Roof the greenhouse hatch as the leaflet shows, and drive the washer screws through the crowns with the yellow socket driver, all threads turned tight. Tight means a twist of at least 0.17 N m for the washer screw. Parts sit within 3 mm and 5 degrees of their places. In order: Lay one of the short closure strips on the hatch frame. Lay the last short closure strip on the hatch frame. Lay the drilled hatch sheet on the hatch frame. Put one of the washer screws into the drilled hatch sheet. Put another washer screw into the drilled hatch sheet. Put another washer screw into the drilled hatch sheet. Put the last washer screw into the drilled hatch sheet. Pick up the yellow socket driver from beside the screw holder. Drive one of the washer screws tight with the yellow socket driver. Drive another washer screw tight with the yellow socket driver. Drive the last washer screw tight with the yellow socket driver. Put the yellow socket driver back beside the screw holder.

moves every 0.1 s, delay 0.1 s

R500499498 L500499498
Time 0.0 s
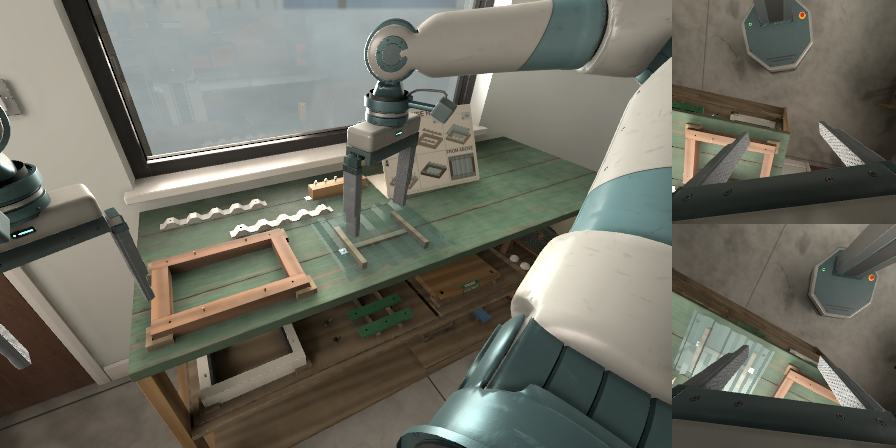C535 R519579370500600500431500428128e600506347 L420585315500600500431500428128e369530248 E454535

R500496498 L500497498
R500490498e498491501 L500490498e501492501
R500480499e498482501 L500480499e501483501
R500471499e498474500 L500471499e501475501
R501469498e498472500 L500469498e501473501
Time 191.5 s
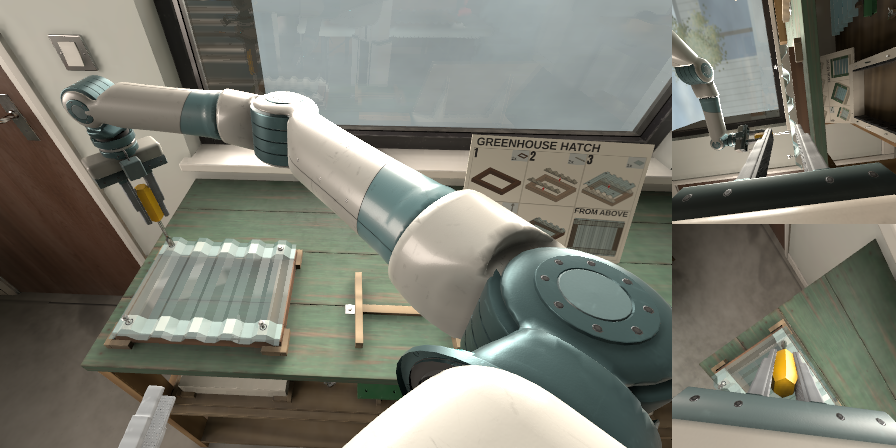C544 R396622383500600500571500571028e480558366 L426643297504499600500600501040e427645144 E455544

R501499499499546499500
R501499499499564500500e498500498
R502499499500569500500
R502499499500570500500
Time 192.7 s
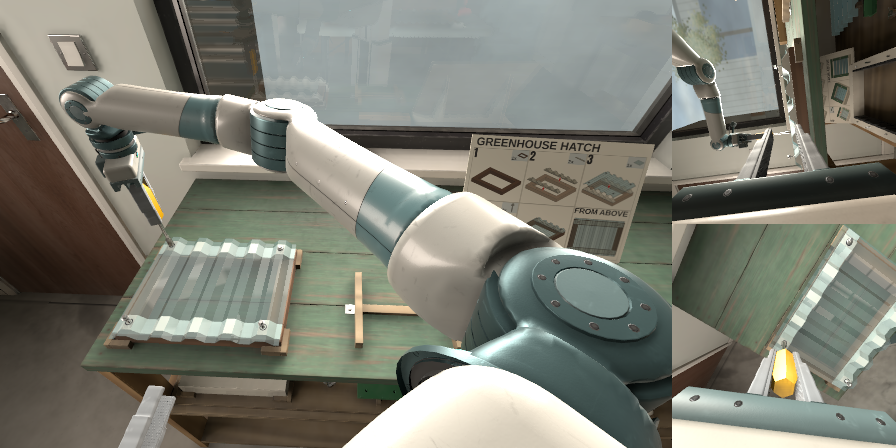C544 R396622383500600501527501404028e480560365 L426642297504499600500600501040e427645144 E455544

R501499499500540500500
R502499499500529500500
R502499499499524500500
R502499499499524500500
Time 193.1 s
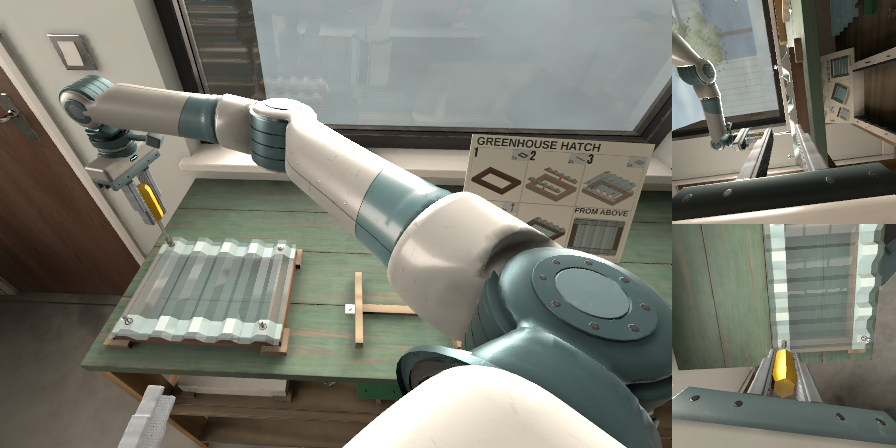C544 R396622383500600501472501404028e479560365 L426642297504499600500600501040e427645144 E455544

R501499499499523500500
R501499499500523500500
R501499499500523500500
R501499499500524500500
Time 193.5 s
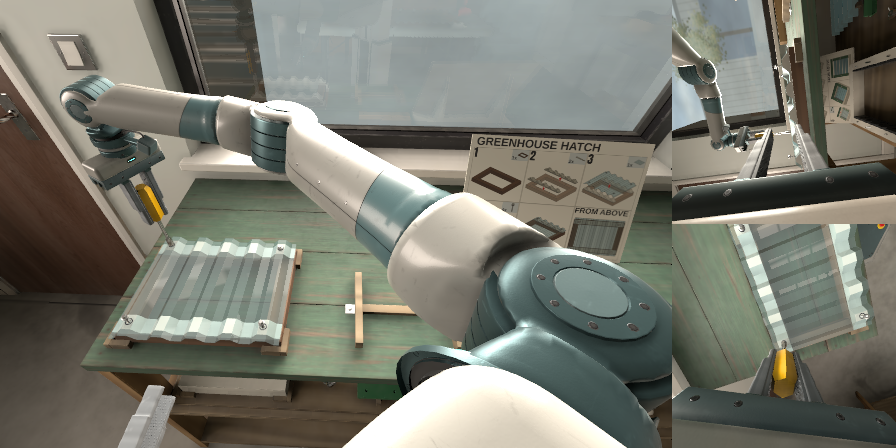C544 R396622383500600500447500415028e479561365 L426642297504499600500600501040e427645144 E455544

R502499499499524500500
R502499500499524500500
R502499499499523500500
R501499499500494500500
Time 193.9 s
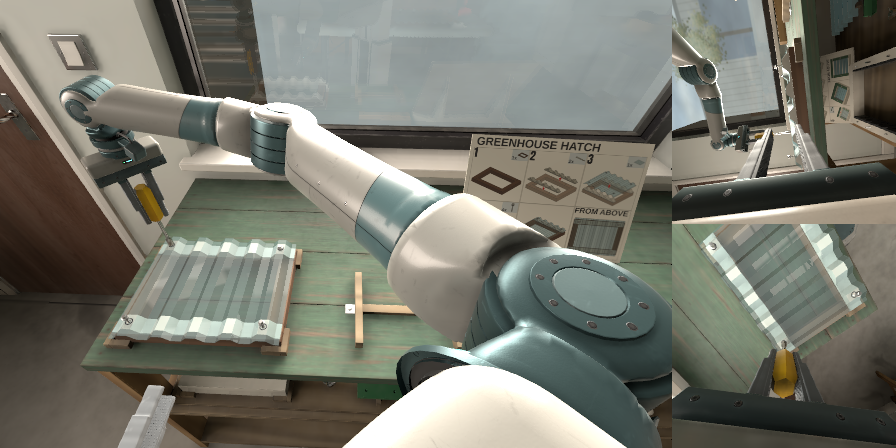C544 R396622383500600500426500433028e479562364 L426642297504499600500600500040e427645144 E455544

hold
hold
hold
hold
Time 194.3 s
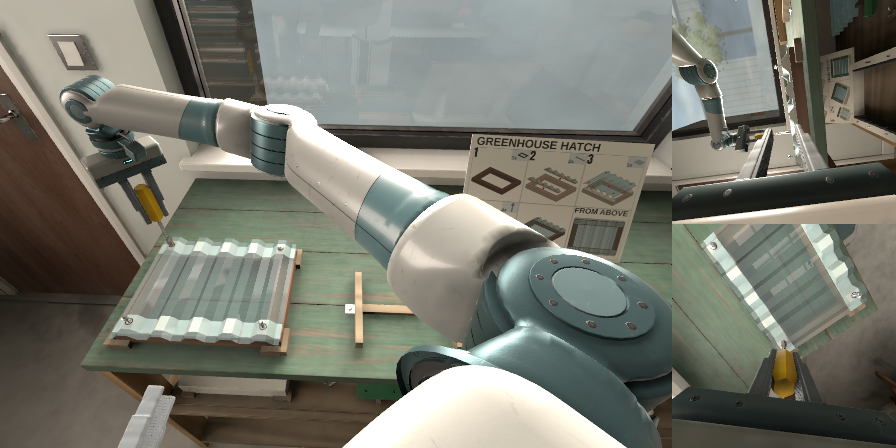C544 R396622383500600500429500430028e479562364 L426642297504499600500600501040e427645144 E455544

R501490499
R501482498500498500500
R501476495500487500500
R501477489500474500500
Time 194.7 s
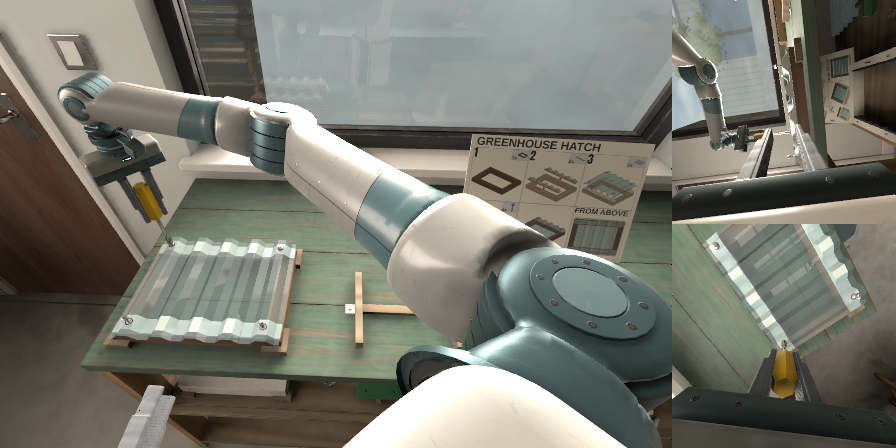C544 R396620383500600500430500429028e479561364 L426642297504500600500600500040e427645144 E455544

R501482481500458500500e502490501
R501486473500447500500e503491502
R500490467500440500500
R500493463500437500500
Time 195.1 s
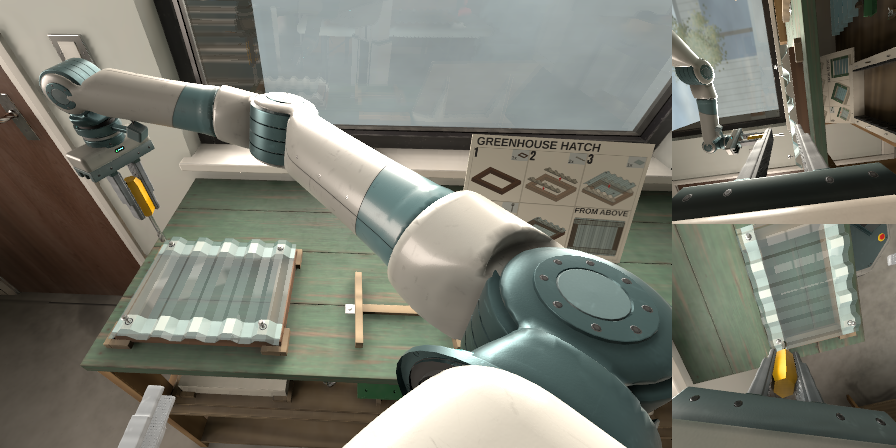C544 R396613378500600501465501406028e480557365 L426642297504499600500600501040e427645144 E455544

R500495462499435500500
R500496462499435500500
R500496463499435500500e495499497
R500497462500435500500e496497497
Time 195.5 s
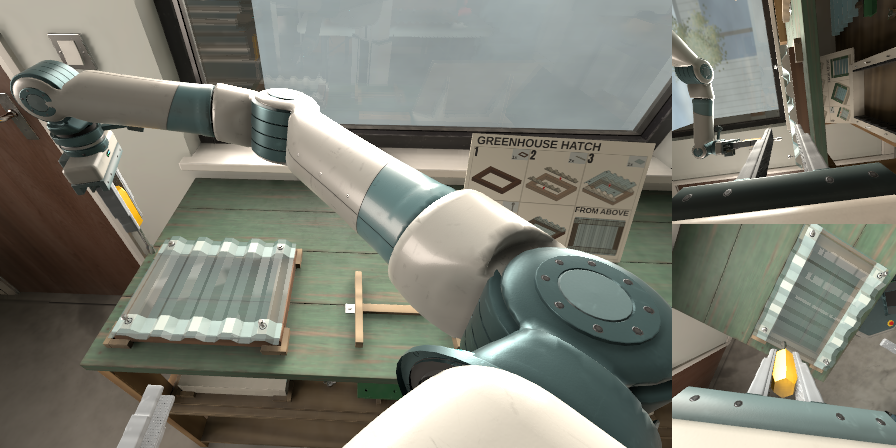C544 R395611365500600500539500408028e480557366 L426642297504499600500600501040e427645144 E455544

R500496462500435500500e494496496
R500497462500435500500e492497495
R500496463500435500500
R500496463500435500500
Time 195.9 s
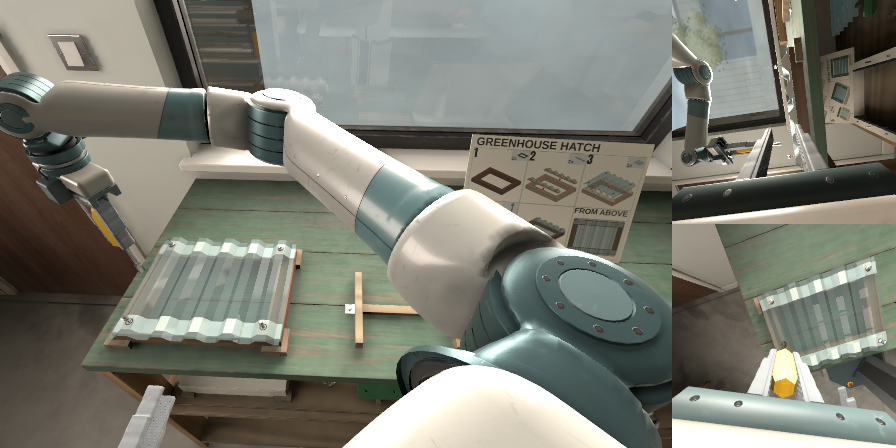C544 R395611353500600500592500461028e479556365 L426642297504499600500600501040e427645144 E455544

R500497463500435500500
R500498463500436500500
R501501465500438500500
R501503468499443500500e492499494
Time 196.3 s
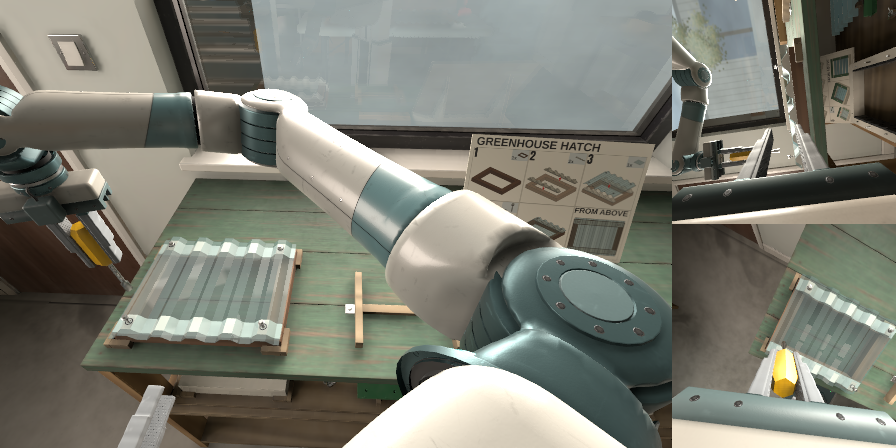C544 R395610340500600500593500536028e476556363 L426642297504499600500600501040e427645144 E455544

R501507476499455500500e494503495
R501510486499468500500e496503497
R501508493500482500500e498505498
hold
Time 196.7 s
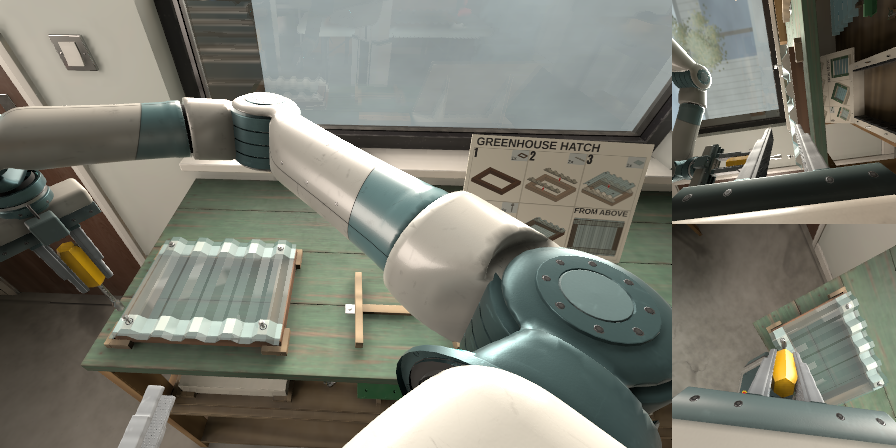C544 R394613331500600500559500581028e473557361 L426642297504499600500600501040e427645145 E455544

hold
hold
hold
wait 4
R501503500
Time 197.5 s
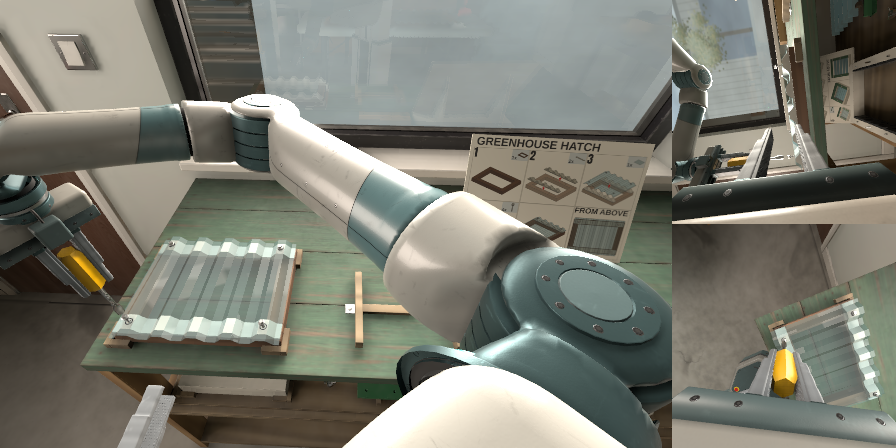C544 R394614331500600500553500585028e473557361 L426642297504499600500600501040e427645144 E455544

R500507499
R500508499
R500505499
R501503500500500501500
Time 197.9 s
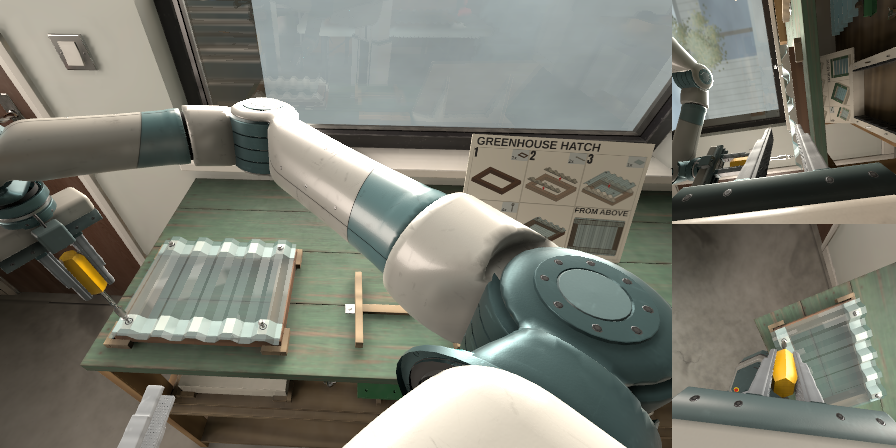C544 R394616331501600500553500585028e473558360 L426642297504499600500600501040e427645144 E455544

R502503500
R502504500
R502505500
hold
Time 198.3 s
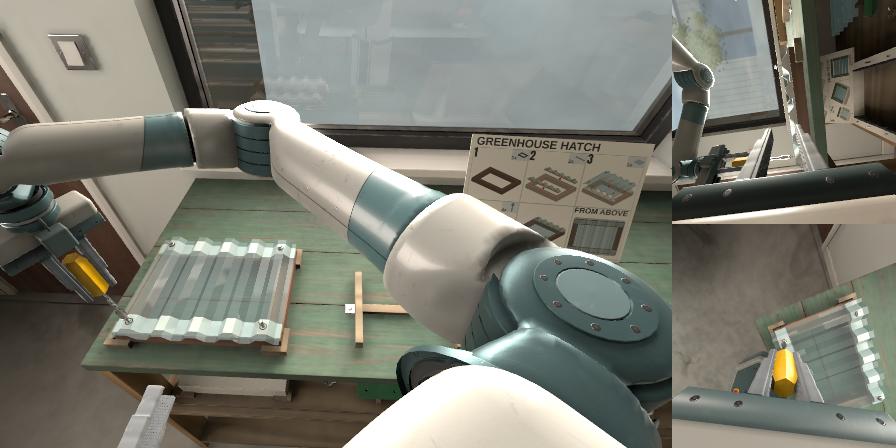C544 R394618331500600500553500585028e473559361 L426642297504499600500600501040e427645144 E455544

hold
hold
hold
R501499499499523500500
R501499499499545500500
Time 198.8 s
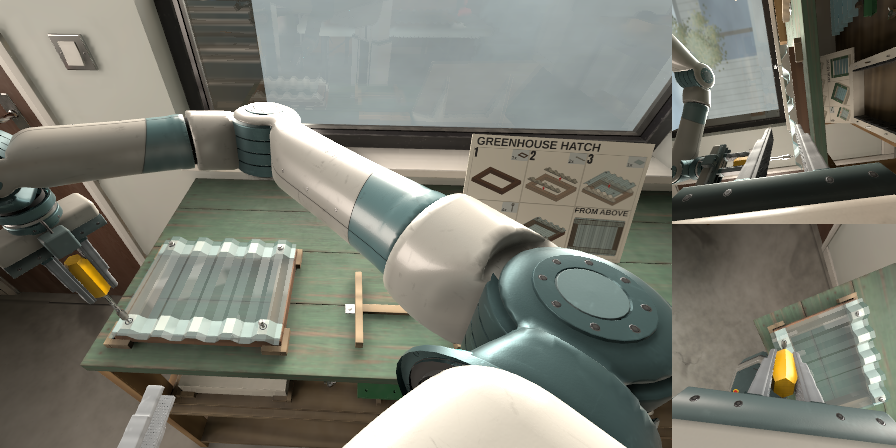C544 R394619331500600500554500584028e474560361 L426642297504499600500600501040e427645144 E455544

R501499499499563499500
R501499499499567499500
R501499499499568500500e497503498
R501499499500568500500
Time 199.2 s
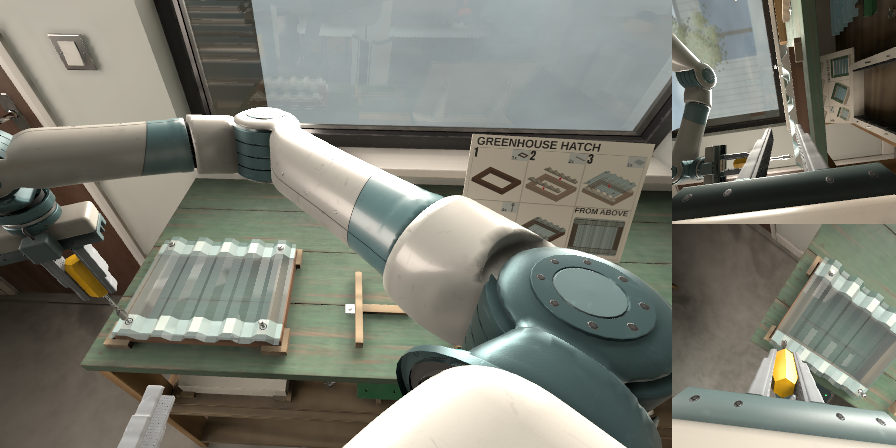C544 R394619331500600500595500530028e473562360 L426642297504499600500600501040e427645144 E455544

R501499499500569500500
R501499499499569500500
R501499500499569500500
R501499500499568500500
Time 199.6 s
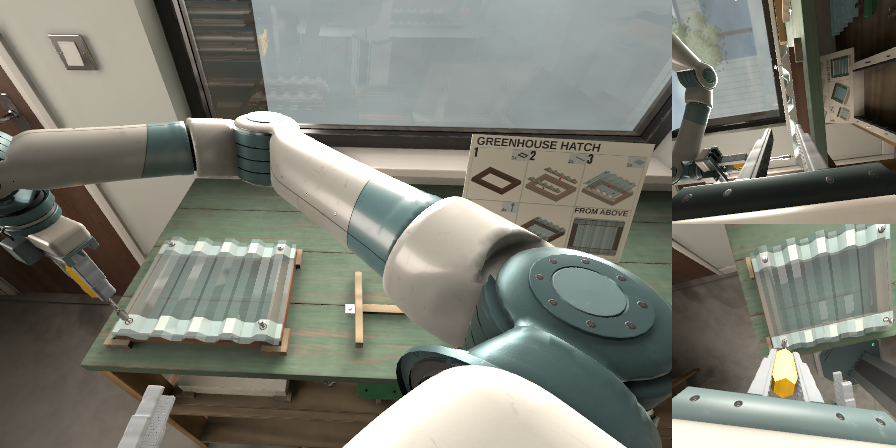C544 R394619331500600500587500451028e473563360 L426642297504499600500600501040e427645144 E455544

R501499500499569500500e498505498
R501499499500569500500
R501499499500569500500
R501499500500568500500
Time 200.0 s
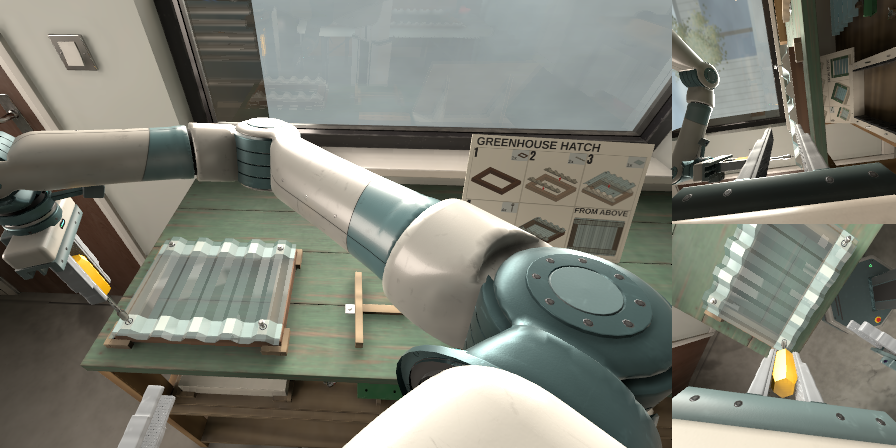C544 R394619331500600500525500403028e473565360 L426642297504499600500600501040e427645144 E455544

R501499500499568500500
R501499500499568500500e500509498
R502499500499569500500
R502499500499569500500
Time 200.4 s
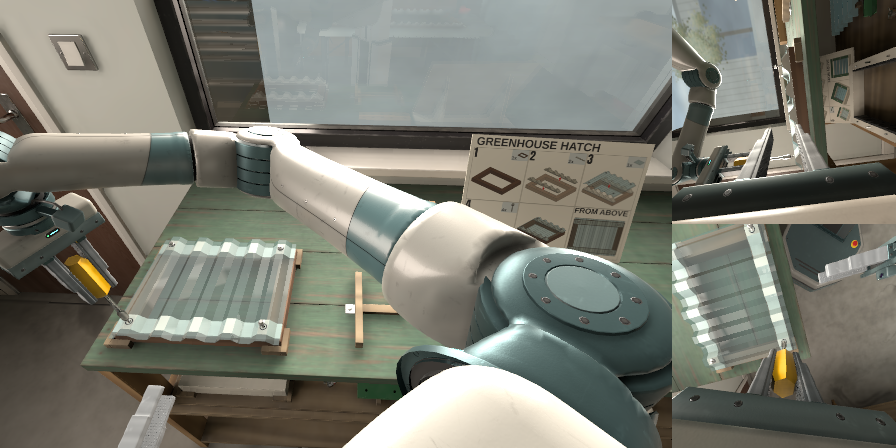C544 R394619331500600500447500415028e472568359 L426642297504499600500600501040e427645144 E455544

R502499500499569500500e499507498
R502499500500568500500
R502499499500568500500
R502499499500569500500
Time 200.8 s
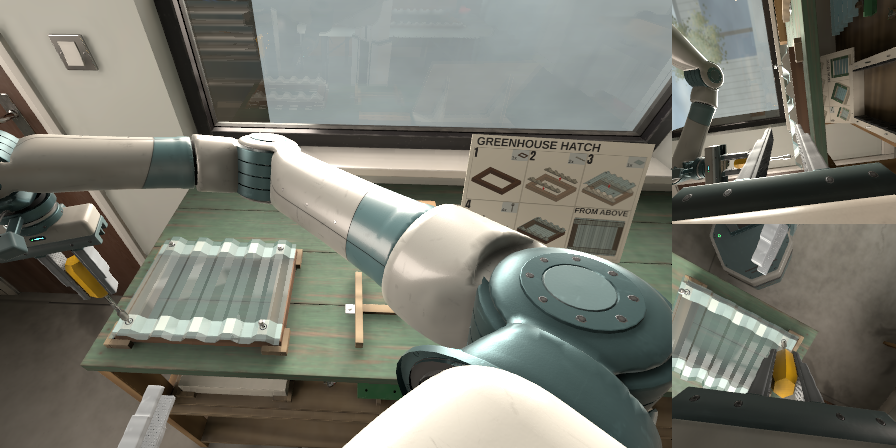C544 R394619331500600500402500480028e472571358 L426642297504499600500600501040e427645144 E455544

R502499500499569500500
R502499500499564500500e498510496
R501495500499538500500e500492502
R501492500500506500500e501475507
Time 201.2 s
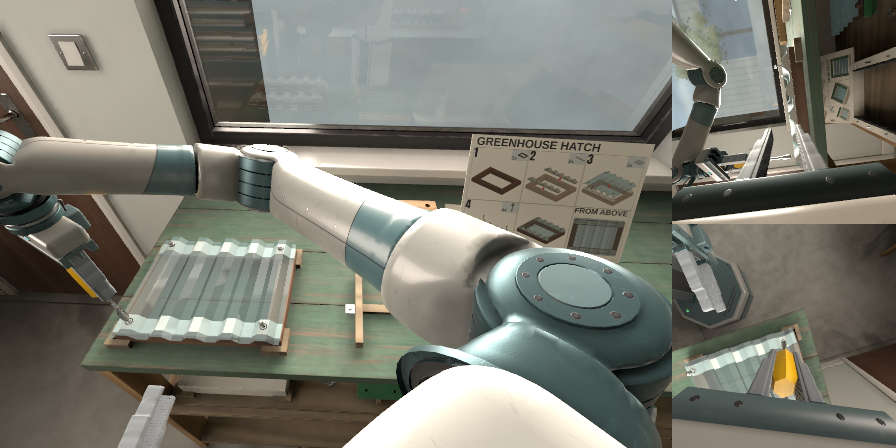C544 R394619331500600500412500548028e472575357 L426642297504499600500600501040e427645144 E455544

R501491499500471500500e502460510
R501493499500448501500e502461509
R502497500500435501500e502474506
R502498500500430500500
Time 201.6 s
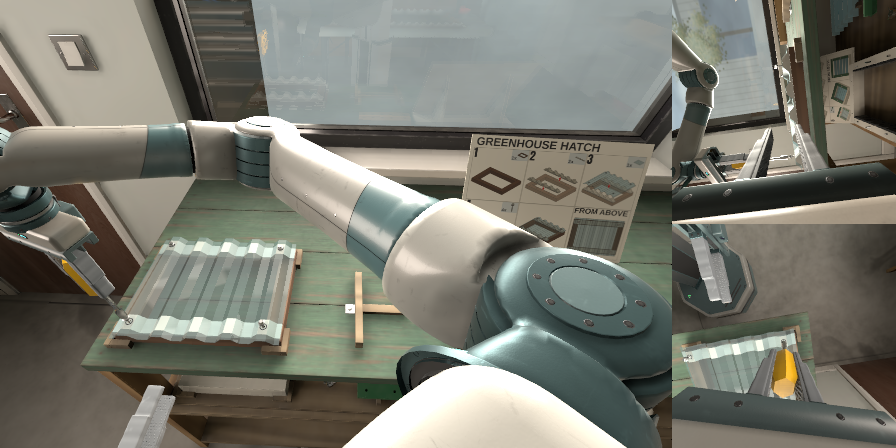C544 R394617331500600500403500525028e473565360 L426642297504499600500600501040e427645145 E455544

R501499500500429500500
R501498500500429500500
R501499500500430500500e499494500
R501499500500430500500
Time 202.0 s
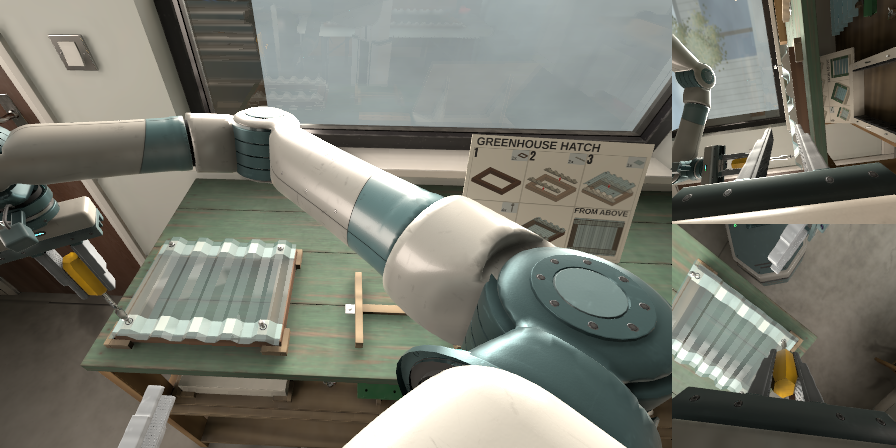C544 R394617331500600500416500445028e473561360 L426642297504499600500600501040e427645144 E455544

R501499500500430501500
R501499499500429501500
R501498499501429501500e499494500
R502498499501429500500
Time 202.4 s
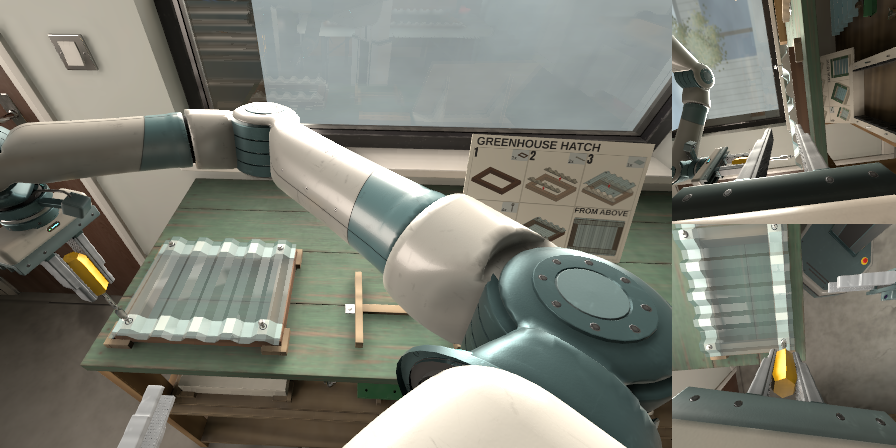C544 R394617331500600499484499401028e473560361 L426642297504499600500600501040e427645144 E455544

R502498499501430500500
R502499499500430500500
R502499500500429500500
R502499500500429500500e500497500
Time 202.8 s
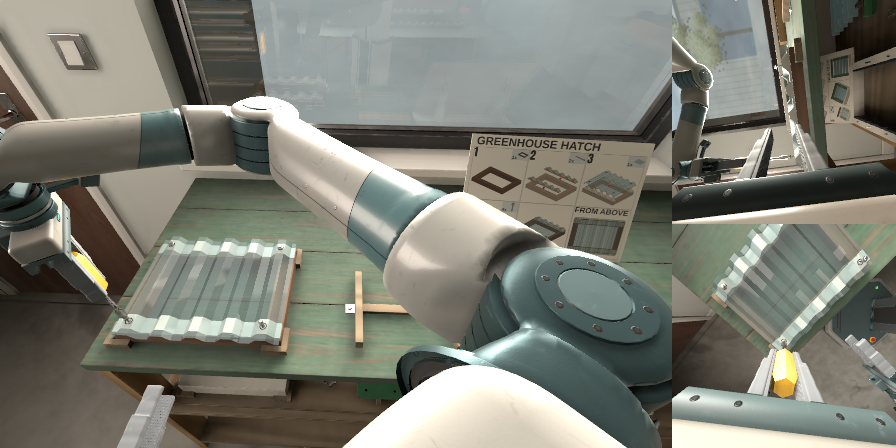C544 R394617331500600500562500422028e473558361 L426642297504499600500600501040e427645145 E455544

R502499500500429501500
R501498500500429501500
R501499500500429501500e499495500
R501500500500433500500
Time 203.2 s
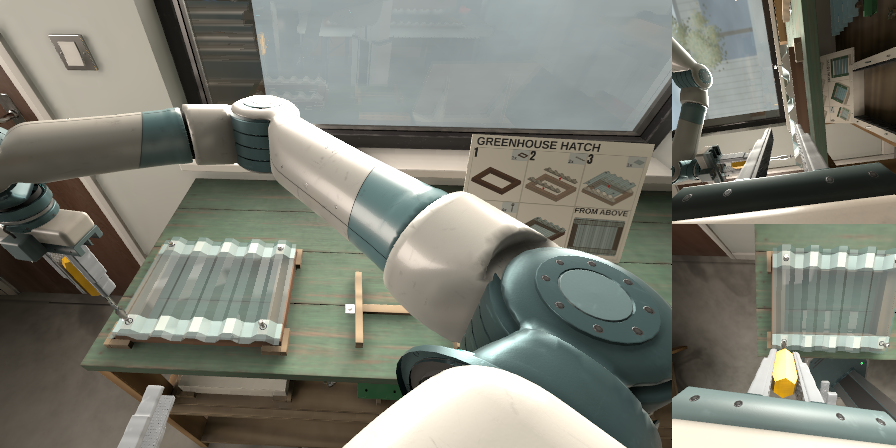C544 R394617331500600500599500484028e473557361 L426642297504499600500600501040e427645144 E455544

R501503500500452500500
R502506500
R502506500
hold
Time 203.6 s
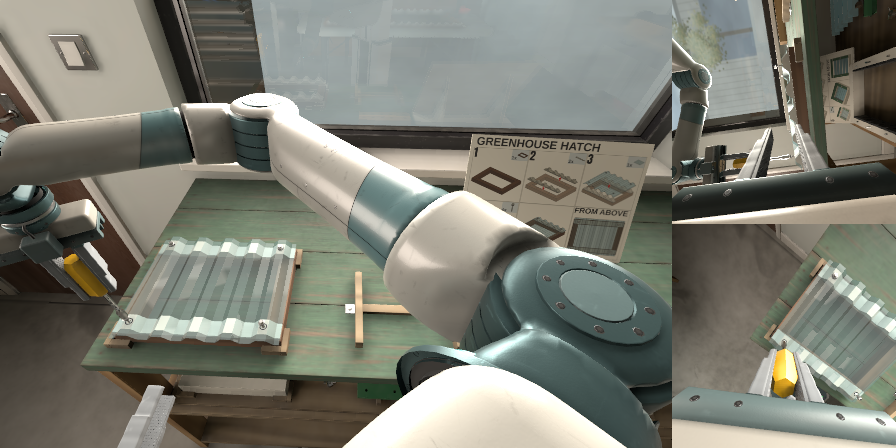C544 R394619331500600500589500545028e473557361 L426642297504499600500600501040e427645145 E455544

hold
R501499499500500500500
hold
hold
R501499500499523500500
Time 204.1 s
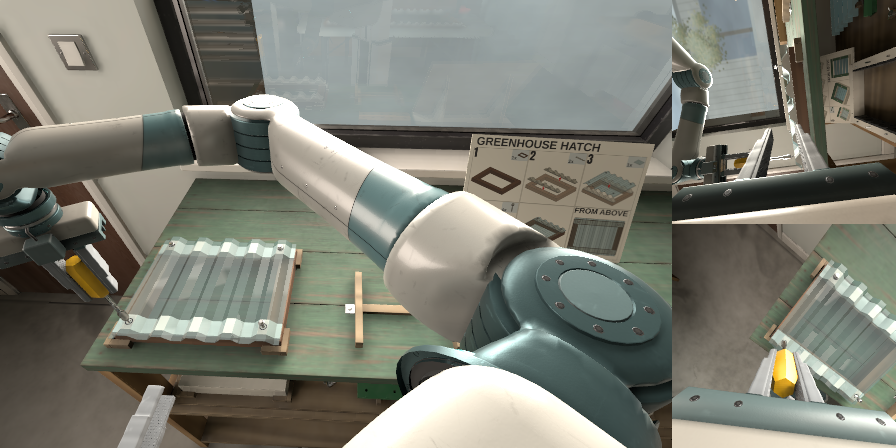C544 R394619331500600500589500545028e473557361 L426642297504499600500600501040e427645144 E455544

R501499500499546500500
R501500500499565500500
R501500499500570500500e499503499
R501500499500571500500
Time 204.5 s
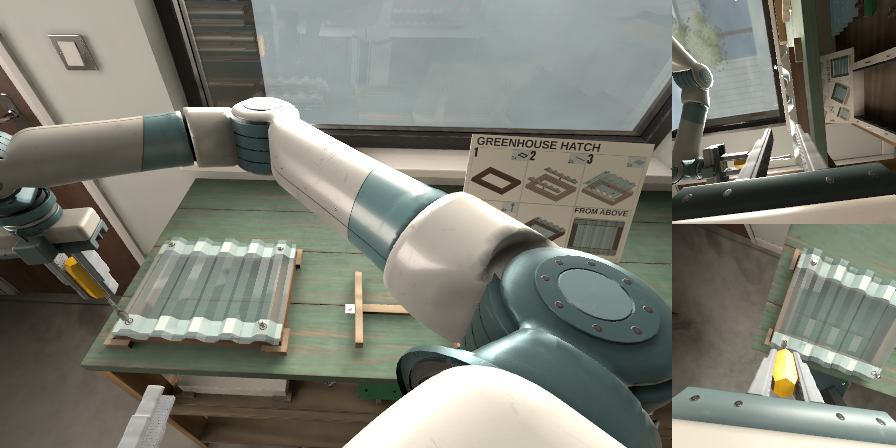C544 R394619331500600500599500516028e473558361 L426642297504499600500600501040e427645144 E455544

R501500499500570500500
R501500500499570500500
R501500500499571500500e499504499
R501500500499571500500
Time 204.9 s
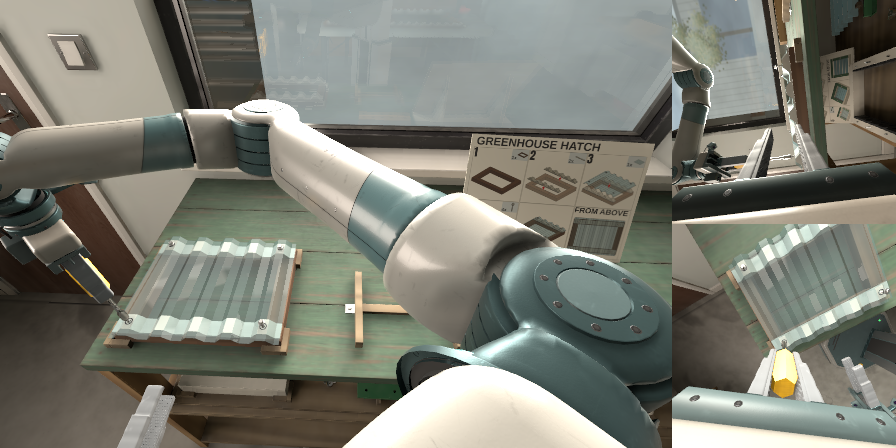C544 R394619331500600500571500430028e473559361 L426642297504499600500600501040e427645145 E455544

R501500500500571500500
R501500500500571500500
R501500500499571500500e499505499
R501500500499571500500
